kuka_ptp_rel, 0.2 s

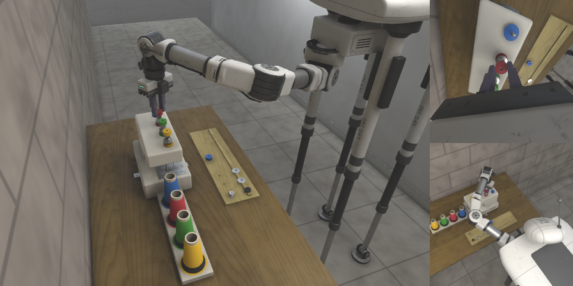R joints -33 103 84 81 79 98 9, 814 -82 241, 1 0 -100, -85 -53 -1, 25. Torso joints 583. Base. Camera 949 869 775, -27 -77 -58, -94 33 0

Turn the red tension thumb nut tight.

PTP_REL {A1 0.11, A2 -0.99, A3 -1.08, A4 -0.23, A5 0.78, A6 0.90, A7 23.61}
GRIP(22.0)
